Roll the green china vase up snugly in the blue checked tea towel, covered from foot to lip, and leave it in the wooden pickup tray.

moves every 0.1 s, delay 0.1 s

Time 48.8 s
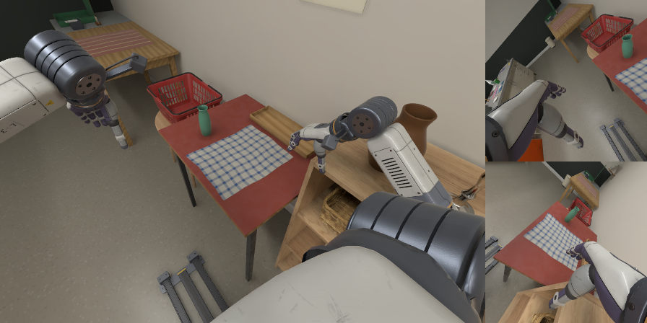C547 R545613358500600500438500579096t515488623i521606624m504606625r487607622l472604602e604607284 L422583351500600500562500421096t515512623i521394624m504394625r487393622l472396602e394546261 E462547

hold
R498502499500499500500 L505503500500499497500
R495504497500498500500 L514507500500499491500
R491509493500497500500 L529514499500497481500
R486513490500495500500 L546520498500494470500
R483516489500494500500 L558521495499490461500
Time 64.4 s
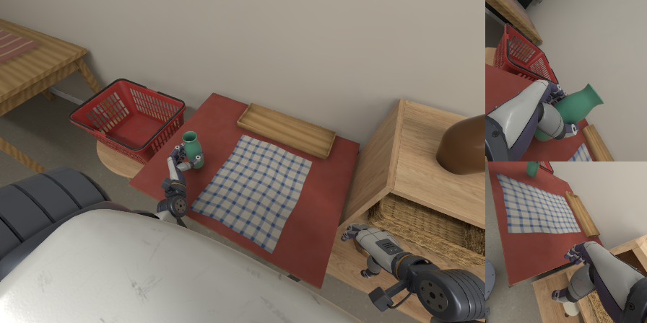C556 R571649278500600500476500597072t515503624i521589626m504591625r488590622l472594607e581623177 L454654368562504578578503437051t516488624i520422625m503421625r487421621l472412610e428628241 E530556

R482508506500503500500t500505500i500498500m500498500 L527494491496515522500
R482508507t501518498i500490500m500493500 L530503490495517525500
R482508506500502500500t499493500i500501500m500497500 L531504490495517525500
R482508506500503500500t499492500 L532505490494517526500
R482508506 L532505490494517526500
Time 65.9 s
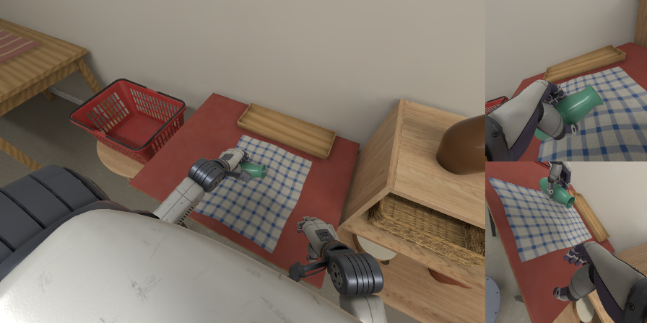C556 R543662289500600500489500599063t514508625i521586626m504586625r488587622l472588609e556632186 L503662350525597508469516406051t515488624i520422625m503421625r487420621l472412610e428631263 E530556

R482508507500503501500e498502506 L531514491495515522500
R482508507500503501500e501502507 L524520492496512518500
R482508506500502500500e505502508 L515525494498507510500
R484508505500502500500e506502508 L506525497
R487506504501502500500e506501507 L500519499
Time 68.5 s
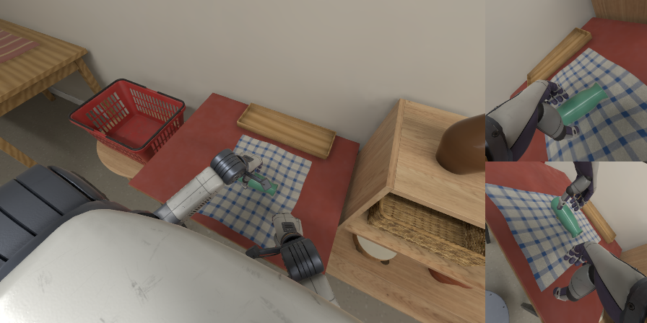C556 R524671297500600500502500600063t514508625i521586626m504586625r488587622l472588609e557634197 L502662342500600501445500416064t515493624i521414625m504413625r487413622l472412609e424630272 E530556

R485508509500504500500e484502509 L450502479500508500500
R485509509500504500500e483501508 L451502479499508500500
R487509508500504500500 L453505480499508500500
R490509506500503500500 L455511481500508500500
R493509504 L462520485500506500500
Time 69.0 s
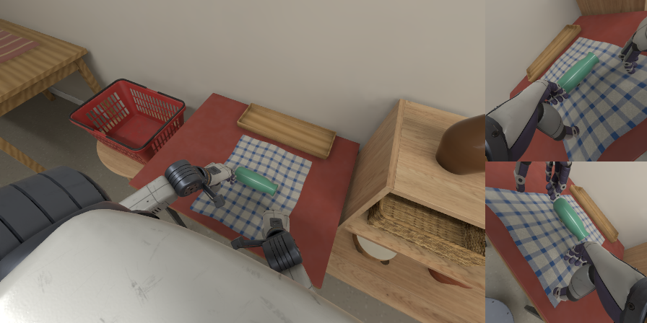C556 R518676301500600500509500600063t514508625i521586626m504586625r488587622l472588609e550635202 L477665331500600500434500425064t515493624i521414625m504413625r487413622l472412609e396613262 E530556

R496508502501501500500 L472530490
R500507501 L483534495500501500500
R501506500 L492528498
R501506500 L497519499
R501506499 L499512500
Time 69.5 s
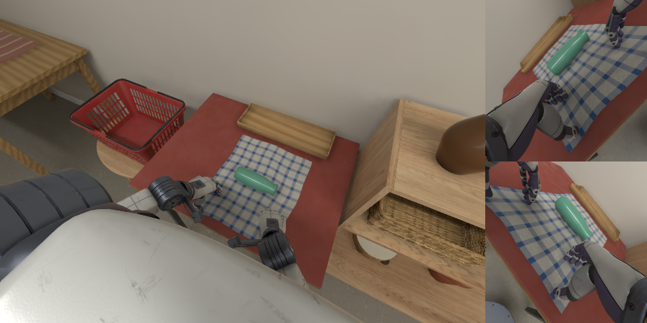C556 R517678302500600501509499600064t515507625i521586626m504586625r488587622l472588609e549635202 L469678329500600501431501427064t515493624i521414625m504413625r487413622l472412610e391609259 E530556

R501506499m500501500 L500506500
Rt501500500 L500506500
Lm501500500
L499506500t501498500
Rt501501500
Rt501505500i500496500m500495501r500495500l500494500 Lt501493500i500505500m500505500r500505500l500502500
Rm500495500
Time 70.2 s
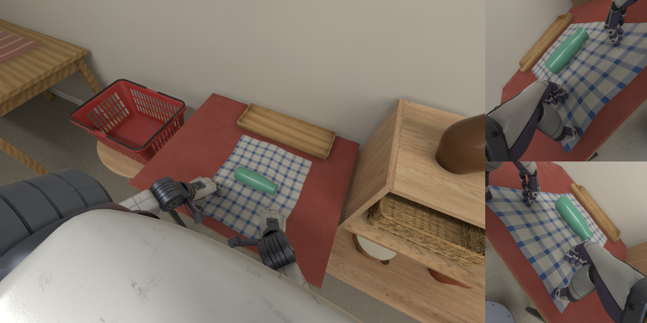C556 R517679303500600501509499600064t515507624i521586626m504586625r488587622l472588609e549635203 L469679329500600501431501427065t515494624i521414625m504414625r487414622l472412610e392610260 E530556

Rr500495500l500495500 Li500505500r500505500l500501499
Rt500506500i500496500m500495500r500495500l500494500 Lt500493500i500505500m500505500r500505500
Ri500496499m500495500r500495500l500494500 Li499505500r500505500l499497498
Ri500496499m500495500r500495500l500494500 Li499505500m500504500r500505500l499497498
Rt501501500i500495500m500495500r500495500l500494500 Lt501498501i499505500m500504501r500505500l499492498
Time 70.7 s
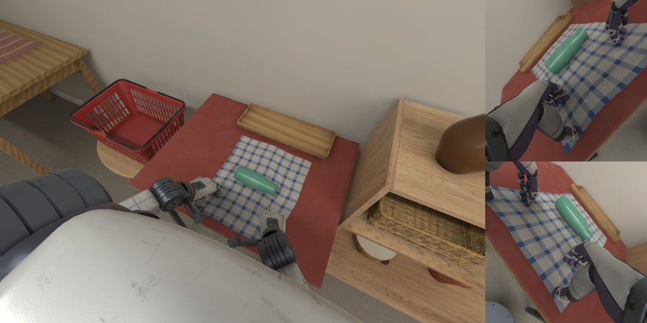C556 R517678303500600501509499600057t514508624i521579625m504581625r488578622l472577609e549635203 L469679329500600501431501427057t514492624i521419625m504420625r487422622l473417611e392610260 E530556

Ri500495500r500495500l500494500 Li500505500m500504501r500505500
Rm500495500r500495500l500494500 Li500505500m500505500r500505500
R501506499i500495500r500495500l500495500 Li500505500m500505500r500505500
Rm499495500r500495500l501495500 Lt501499500i500505500m500505500r500505500
Ri500496500m499495500r500495500l501495500 Li500505500m500505500r500505500
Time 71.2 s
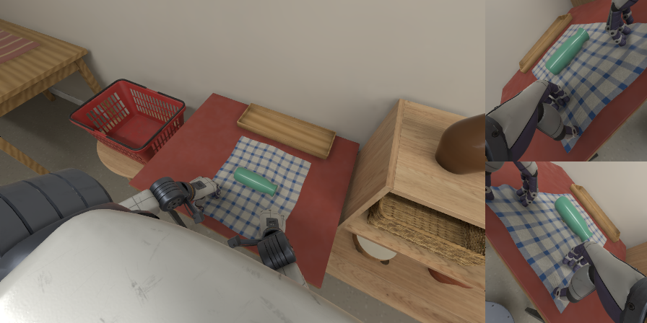C556 R517678303500600501509499600053t514508624i521573625m505578625r488571622l472568609e549635202 L469678329500600501431501427053t514492624i521424625m504424625r487430622l472410609e392610260 E530556

Ri500495500m499500500r500495500l500495500 Li500505500m500505500r500505500
Rr500495500l500495500 Li500506500m500505500r500505500
Ri500495500r500495500l500495500 Li500506500m499505500r500505500
Ri500494500m500501500r500495500l500495500 Li500506500m499505500r500505500
Ri500497499r500495500l500495500 Li499507499m500506499r500505500
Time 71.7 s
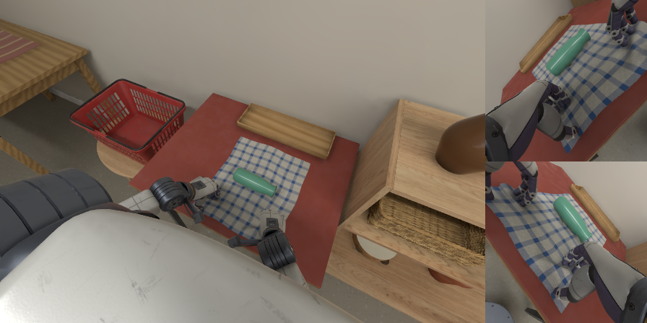C556 R517678303499600501509499600050t514508624i521570626m504576625r488562622l472560609e549635202 L469678329501600501431502427047t514493624i522430626m504431626r487438622l472409609e392610260 E530556

Rt501521498i499491497m500495499r500505500l500510500 Li499503499m500506499r500506500
Rt503538493i499482495m500490498 Lm500505500r500506500
Rt505549485i499478492m501487497l500509500 Lm500504500r500506500
Rt504537485i499481493m501487497r500497500l500498500 Li500500501m500504500r500506500
Rt503522490i499484494m500488498r500492500l500492500 Li500499500m500505500r500506500
